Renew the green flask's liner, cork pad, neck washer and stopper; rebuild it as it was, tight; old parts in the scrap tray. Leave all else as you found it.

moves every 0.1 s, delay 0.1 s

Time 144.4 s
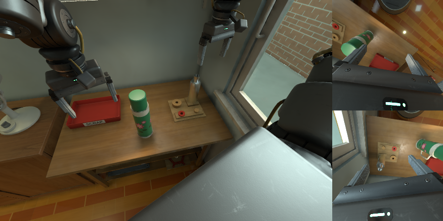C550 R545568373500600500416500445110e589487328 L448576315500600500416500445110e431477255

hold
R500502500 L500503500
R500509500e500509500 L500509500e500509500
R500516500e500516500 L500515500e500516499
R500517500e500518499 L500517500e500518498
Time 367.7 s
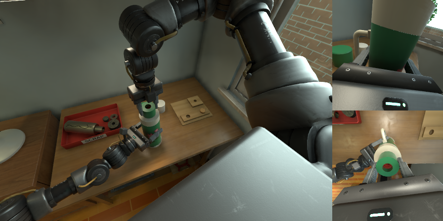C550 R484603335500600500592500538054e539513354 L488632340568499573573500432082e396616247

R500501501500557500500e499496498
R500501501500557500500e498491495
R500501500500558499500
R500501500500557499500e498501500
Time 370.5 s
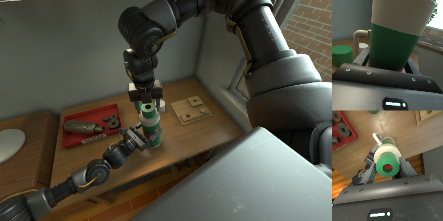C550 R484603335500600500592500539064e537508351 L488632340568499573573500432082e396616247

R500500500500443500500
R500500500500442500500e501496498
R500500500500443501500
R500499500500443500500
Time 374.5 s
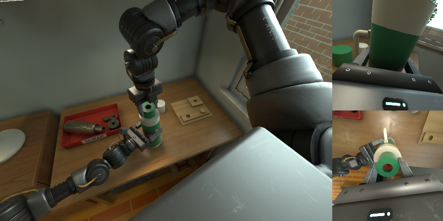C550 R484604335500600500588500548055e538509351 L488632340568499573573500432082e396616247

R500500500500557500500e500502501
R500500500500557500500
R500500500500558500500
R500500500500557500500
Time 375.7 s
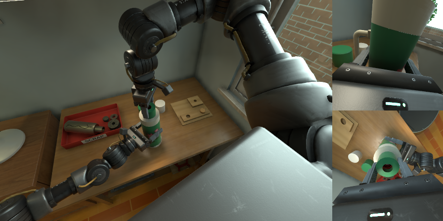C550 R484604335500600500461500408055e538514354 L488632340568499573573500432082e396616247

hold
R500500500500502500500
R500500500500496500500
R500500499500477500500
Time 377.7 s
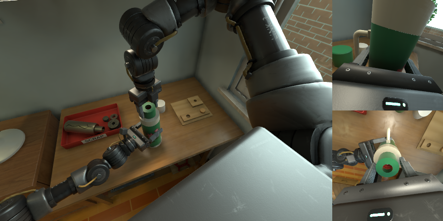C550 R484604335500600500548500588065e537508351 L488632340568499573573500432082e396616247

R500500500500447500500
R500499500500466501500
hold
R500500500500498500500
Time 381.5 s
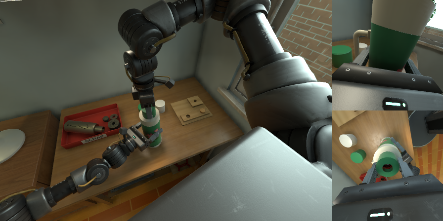C550 R483604335501600500523500403055e537513354 L488632340569499572572500431082e396616248

hold
hold
R500498500
R500490500
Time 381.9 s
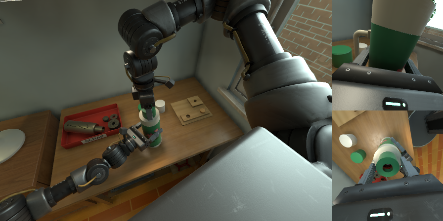C550 R483604335501600500523500403070e537513354 L488632340569499572572500431082e396616248

R501481500500499500500
R503479500500496500500
R508482502500492500500
R518489507500489500500
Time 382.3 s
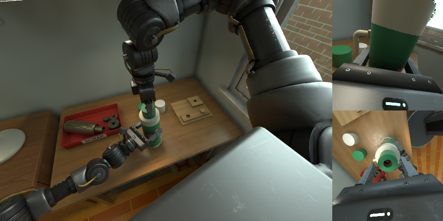C550 R485596336500600500529500404070e541508352 L488632340569499572572500431082e396616248

R528496512500487500482
R538505518500488500500e540504504
R545513522500488500500e546510505
R545520524500490500500e546517506
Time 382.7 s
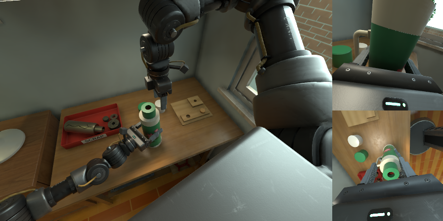C550 R500598343500600500545500411052e557510354 L488632340569499572572500431082e396616248

R544525525500491500500e544522505
R542528525500492500500
R541530525500492500500
R540531525500493499500
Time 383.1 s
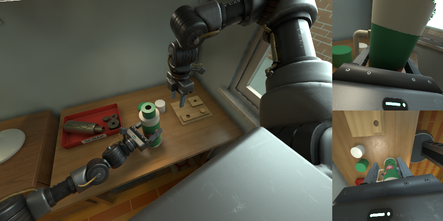C550 R517609353499600500556500417052e575520356 L488632340569499572572500431082e396616248

R539533526501493499500
R537534525501493500500
R536534525501493500500e529522495
R535535525500494500500e524521495
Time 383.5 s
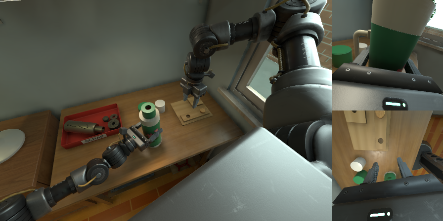C550 R533623364500600500564500423052e588531355 L488632340569499572572500431082e396615248

R534536525500494500500
R533538524501493500500e521528495
R533539524501492500500e519532495
R530537523501492500500e514529496
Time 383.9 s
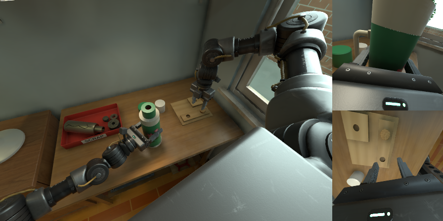C550 R547639375500600500572500430052e597543353 L488632340569499572572500431082e395615248

R527535521501492500500e509525497
R519528516501491500500e506520499
R511519510500492500500e501513500
R505509505
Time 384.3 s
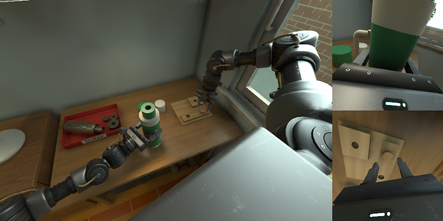C550 R556652382500600500579500439052e599552352 L488632340569499572572500431082e396616248

hold
R499499500501500500500
hold
hold
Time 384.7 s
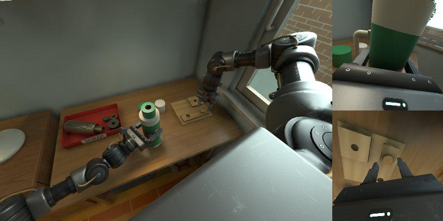C550 R557652383500600500580500440052e599551352 L488632340569499572572500431082e396615248

hold
hold
R499507499
R499514499
R500516499
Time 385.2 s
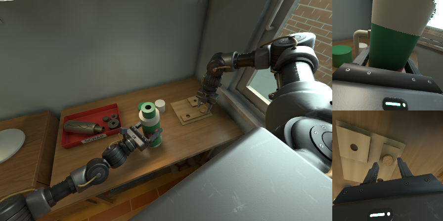C550 R556655382500600500580500440052e598553353 L488632340569499572572500431082e396615248

R500513500
R500507500
hold
hold
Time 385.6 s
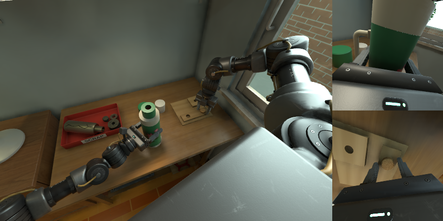C550 R556658382500600500580500440052e597555353 L488632340569499572572500431082e396615248

R500500500500500500460
R500500500500500500460
R500500499500500500460
R500500499500500500466
R500500500
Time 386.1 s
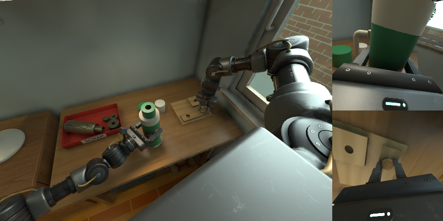C550 R556659382500600500580500440032e598555353 L488632340569499572572500431082e396615248

hold
R499495500
R499486500
R498478498500499500500
R493473496500498500500
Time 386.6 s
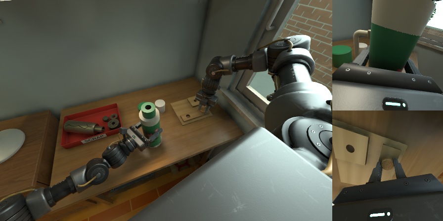C550 R556655382500600500580500440032e599552352 L488632340569499572572500431082e396615248

R487469491500498500500
R480463486500498500500
R474458483499498500500
R470457481499498500500e487475505
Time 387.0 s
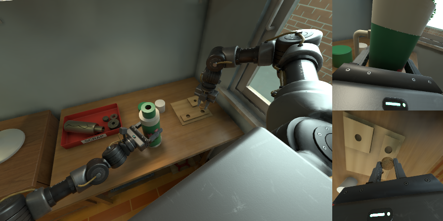C550 R550641378500600501582501443032e599547352 L488632340569499572572500431082e396615248

R469458480499498500500e482470506
R468459480500498500500e481468505
R467461479499498500500e475467505
R466461478499498500500e472466504
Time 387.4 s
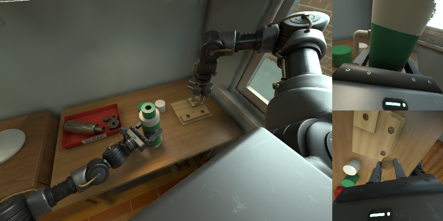C550 R537623369500600501583501445032e591534354 L488632340569499572572500431082e396616248

R465462477e470461501
R464464477500498500500e468463500
R463467477e467470500
R460468476499498500500e465473500
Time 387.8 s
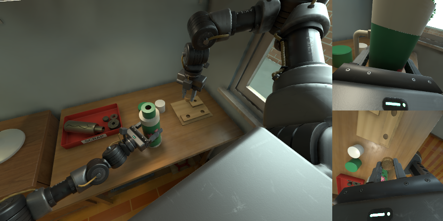C550 R523608360500600501585500447032e579519354 L488632340569499572572500431082e396616248

R459471475499498500500e462469496
R458473474499498500500e460466492
R457477473500498500500e458471491
R455481473500498500500e457480493
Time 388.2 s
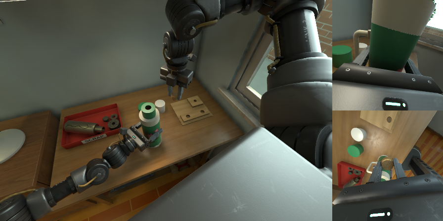C550 R505596349500600500586500449032e561506351 L488632340569499572572500431082e396616248

R456487474499497501500e457487494
R459495476499497501500e459492494
R467501481500497500500
R478505487500497500500
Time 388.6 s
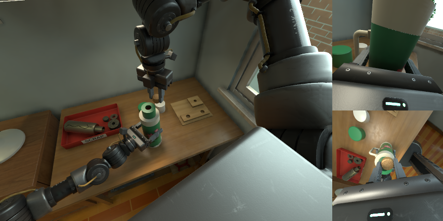C550 R488592338500600500588500453032e544502348 L488632340569499572572500431082e396616248

R488505493
hold
hold
hold
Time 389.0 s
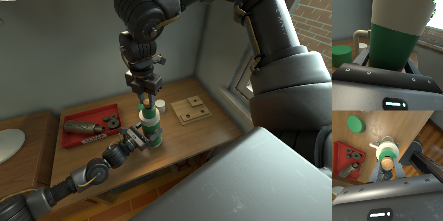C550 R483593335500600500589500455032e540502348 L488632340569499572572500431082e396615248

hold
hold
R500500500
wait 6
R500500499
R500501499
R500503500
R500506500
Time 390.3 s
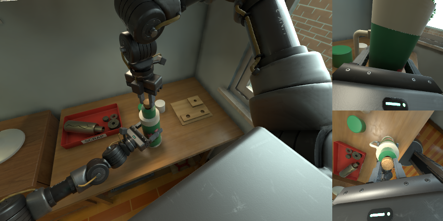C550 R483593335500600500589500455032e540503349 L488632340569499572572500431082e396616248

R500509500
R500510499
R500510500
R500509500
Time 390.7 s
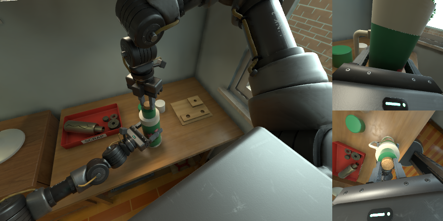C550 R483597335500600500589500455032e539505350 L488632340569499572572500431082e396616248

R501510500
R501513500
R501516501
hold
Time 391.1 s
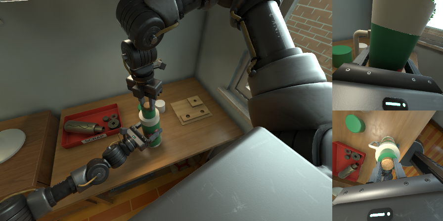C550 R483598335500600501589501455032e539506351 L488632340569499572572500431082e396616248

hold
hold
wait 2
R500507501
R500501501
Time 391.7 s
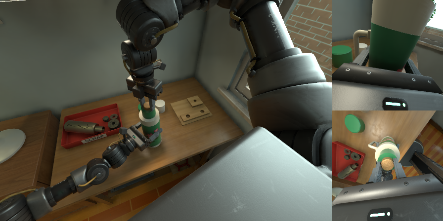C550 R483598335500600500589500455032e539506351 L488632340569499572572500431082e396616248

R500499501
hold
hold
R500500499
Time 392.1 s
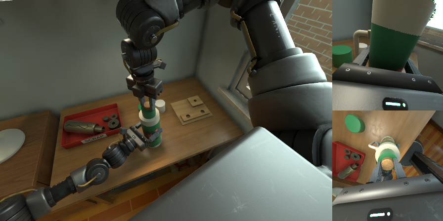C550 R483597335500600500589500455032e539506350 L488632340569499572572500431082e396615248

hold
hold
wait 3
R500496500
R500492500
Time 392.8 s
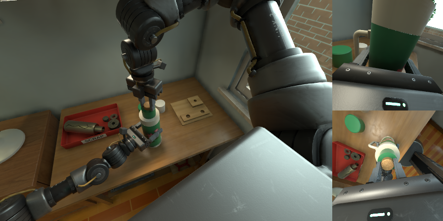C550 R483597335500600500589500455032e539505350 L488632340569499572572500431082e396616248

R500491500
R500493500
R500501500
R500508500
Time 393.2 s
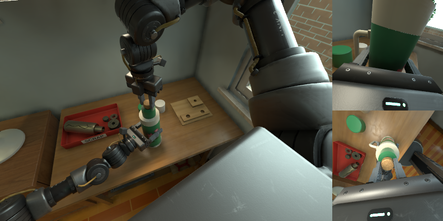C550 R483594335500600500589500455032e540504349 L488632340569499572572500431082e396616248

R500511500e497503502
R500509500
R500508500
R501509500
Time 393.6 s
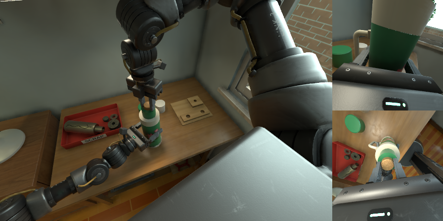C550 R483598335500600500589500455032e539505350 L488632340569499572572500431082e396616248

R501512500
R501514500
R501515500
hold
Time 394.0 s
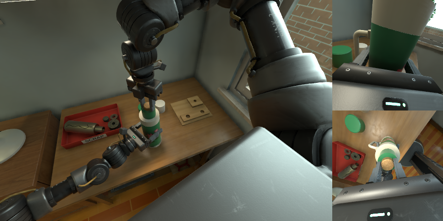C550 R483598335500600501589500455032e538506351 L488632340569499572572500431082e396616248

hold
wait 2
R501507501
R501502501499499500516
R500501500
